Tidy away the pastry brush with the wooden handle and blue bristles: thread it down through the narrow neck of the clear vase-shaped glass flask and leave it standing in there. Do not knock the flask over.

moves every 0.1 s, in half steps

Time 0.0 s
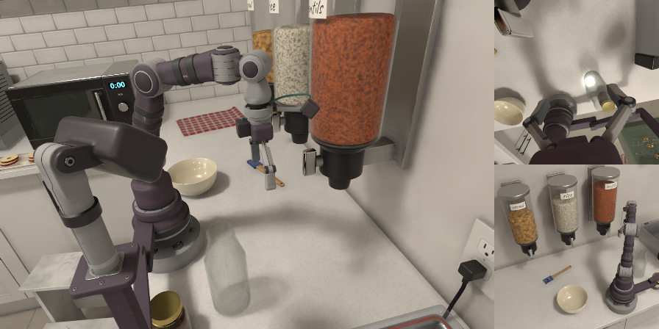C530 R501571367500600500522500402092e456528384

R500500500500500500460
R491504513500500498460
R476512532500498496460
R460522559502496494500
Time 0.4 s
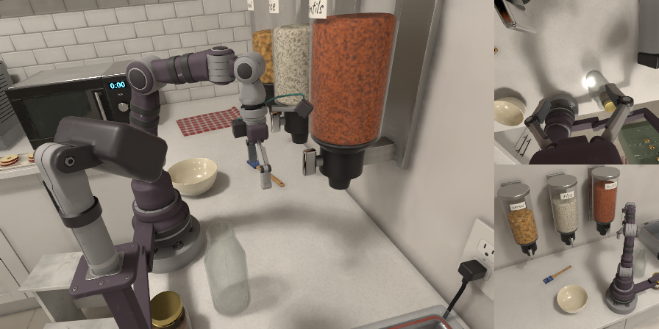C530 R498572371502600500522500402086e453527386

R450530583504494494460
R449536601505494492460
R452538609505494490466
R460540613505494490500
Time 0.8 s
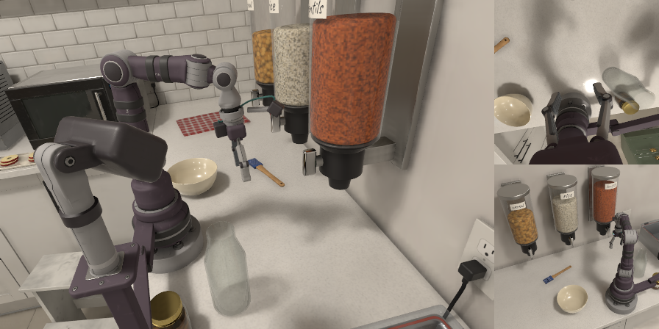C530 R489579388508600502526500403052e440525392

R468542616507492490500
R480544619507492490500
R490544620507492488500
R502544620507492488500
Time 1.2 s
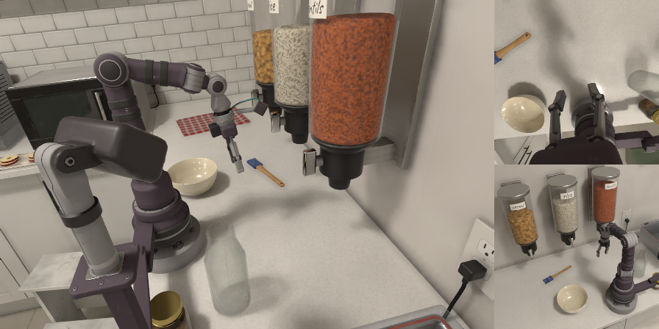C530 R486587409514599505530500405041e435525394

R512544619507490486500
R522544618507490486500
R530544616509490487500
R538546615509492487500
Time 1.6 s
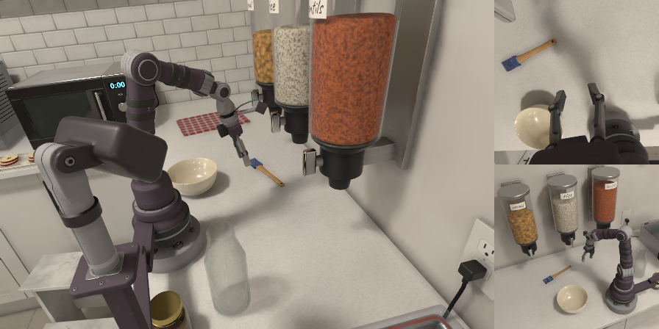C530 R490595430522597509535501407041e448526395

R542548613509492487500
R546550612507492486500
R549552608507490484500
R551556606507490484500
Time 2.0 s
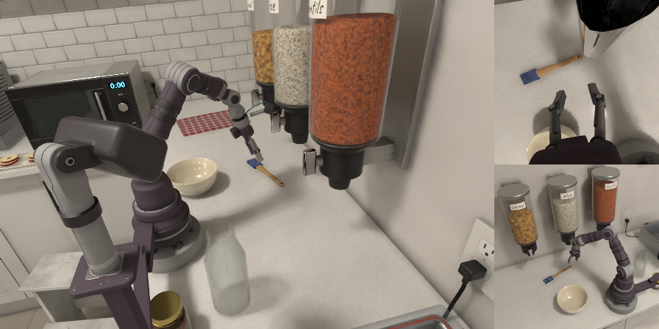C530 R498604450529595514541501409041e464534406

R551558602507490484500
R549562602507490484500
R545566599507490482500
R536564589505490482500
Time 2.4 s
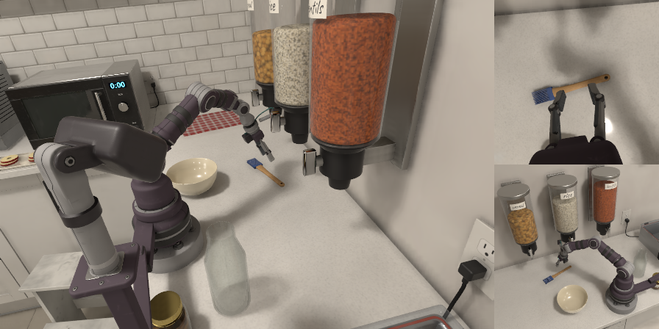C530 R506615468536591520546501411041e468549421

R523556574505492484500
R513540549505494488500
R506522526
hold
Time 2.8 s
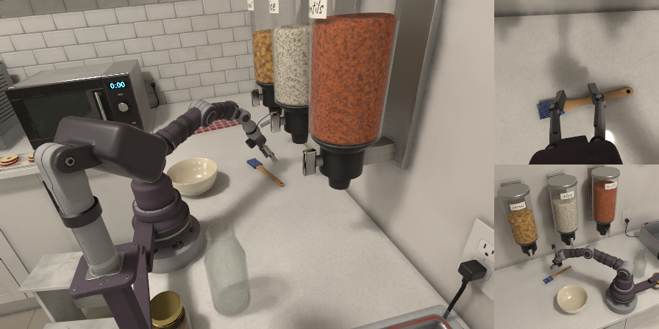C530 R508621476541588523549500413041e466562429

hold
hold
R500502500
R500514500
R498528502
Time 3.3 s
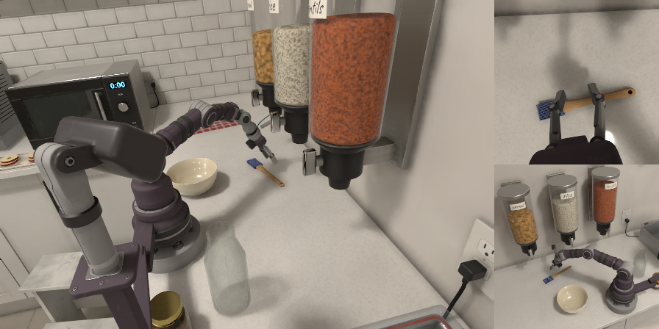C530 R508623476541588523549500413041e466563429

R498540502
R498544500
R500538500
R498528500500500502500
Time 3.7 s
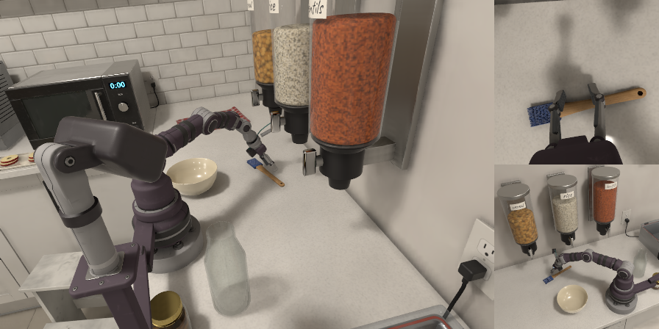C530 R508630476541588523549500413041e466568430

R492516497500500504500
R484508493497500508500
R475502486493500512500
R465500480491500515500
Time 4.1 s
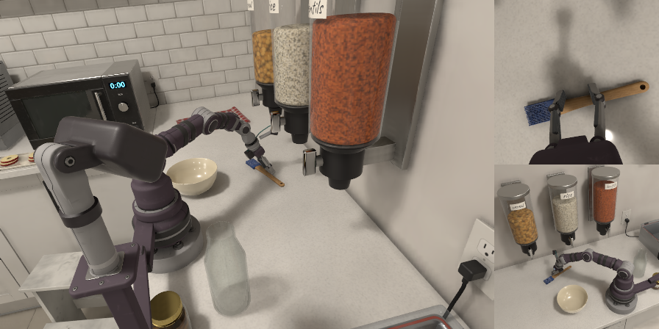C530 R505631474537591521549500413041e467567430

R452500473488500521500
R442500468486500525500
R438500464484500527500
R438502464484500529500
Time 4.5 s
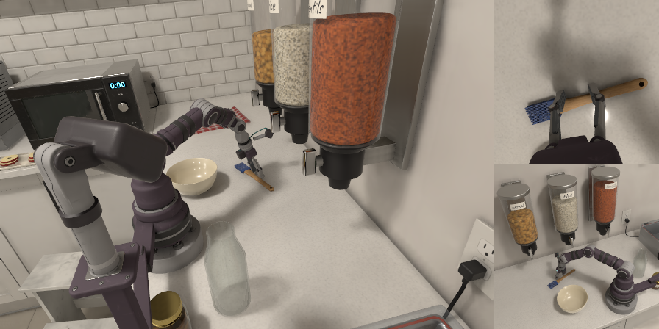C530 R495631469523597513549500413041e467561428

R438502464484500529500
R440502466484500529500
R452502473486500523500
R465500482491500515500
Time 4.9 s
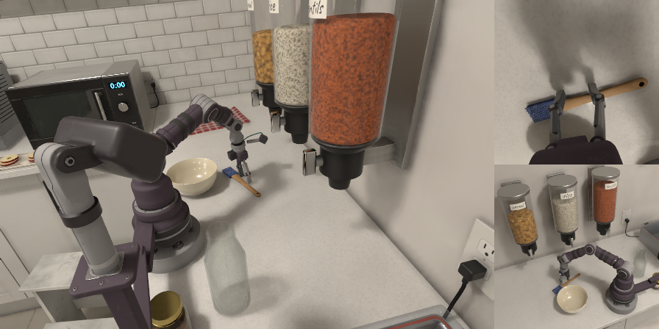C530 R485632463507600504549500413041e468558426

R485490491495500508500
R496476498
R502460500
R502450502
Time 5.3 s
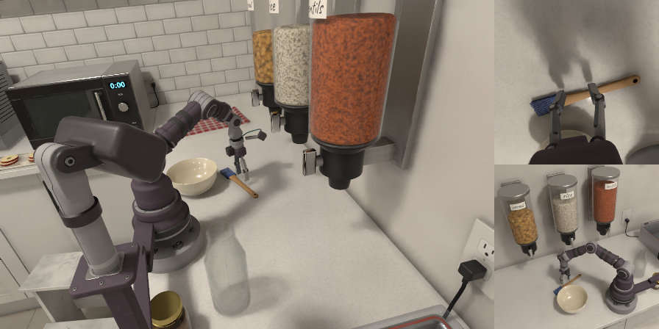C530 R484627462505600503549500413041e468556425

R500462500
hold
hold
hold
R500498496502494500500
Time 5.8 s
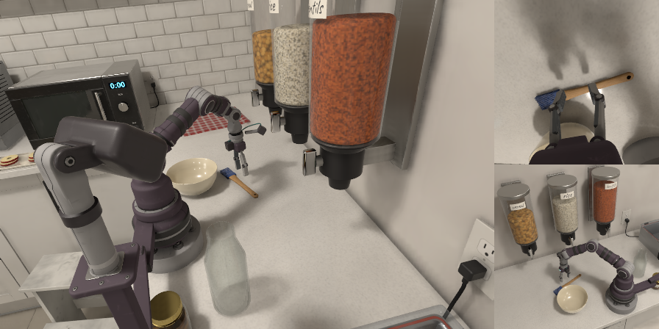C530 R484623462505600503549500413041e467553424

R499498488504486500500
R497496480508472499500
R498496472512464497500
R498494468514458497500
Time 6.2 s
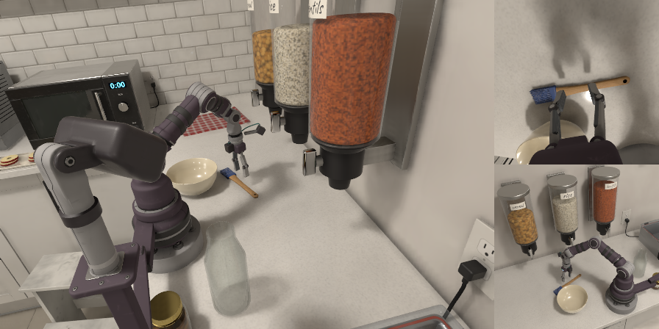C530 R484622459505600508561503421041e469549420

R502494468514456497500
R504492470514456497500
R508490470514456495500e513480455
R508490470514456495500
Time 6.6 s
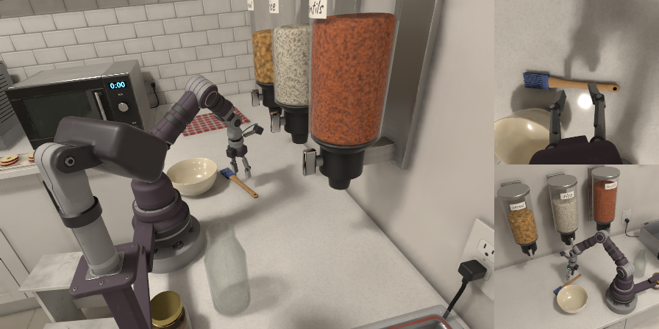C530 R485621454504598519580508441041e471544411

R510490473514456497500
R512492475514456497500
R516492475514456497500
R516492475514456497500
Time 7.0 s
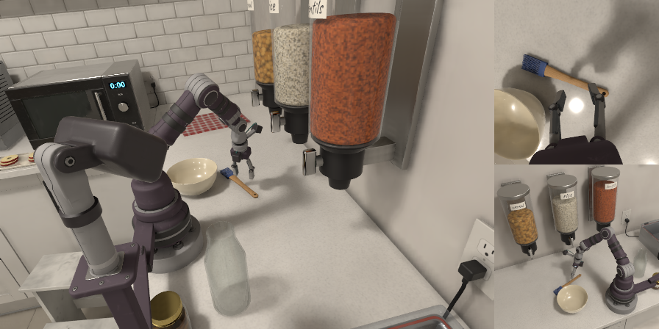C530 R487619449499596528594511466041e473541404

R516492475514456497500
R516494477514456495500
R518494479514456495500
R518496479514458495500
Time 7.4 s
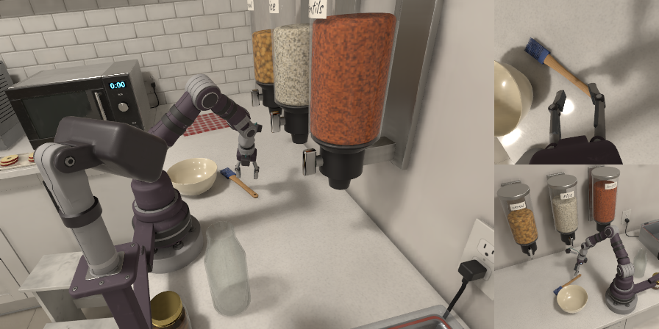C530 R490618445493593536599510494041e474541399

R518498479514458497500
R515502481514456497500
R515504481514456497500
R515506483514456495500
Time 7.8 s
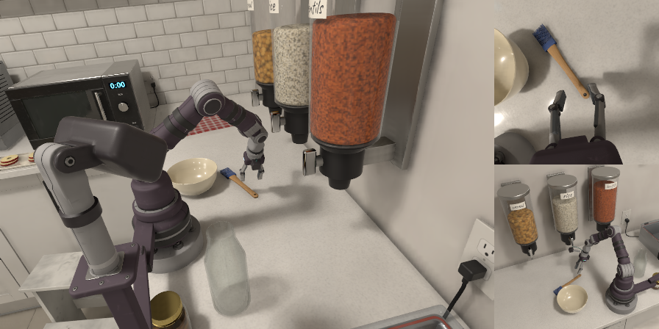C530 R493618441484590541597507522041e477543396

R513510483514456495500
R511514485514456495500
R509518485512458497500
R507528488508470499500
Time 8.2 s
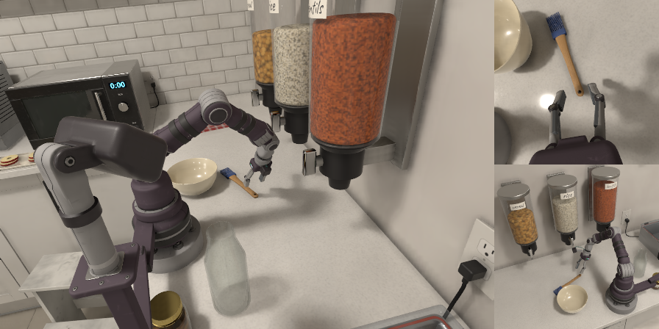C530 R495620438475587543588502548041e480548395

R502540494506484498500
R500546498502494500500
R500544500
R500534500
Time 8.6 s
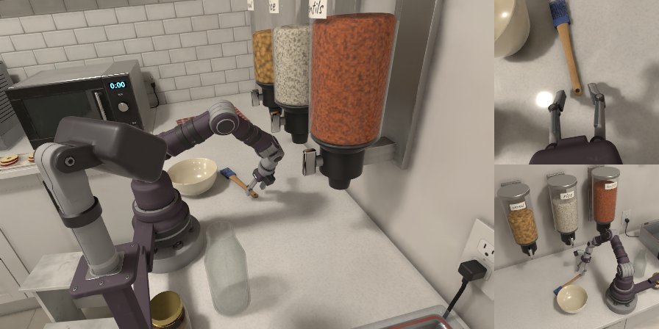C530 R495628437471586543584501555041e483554395

R500524500
hold
hold
R500502500
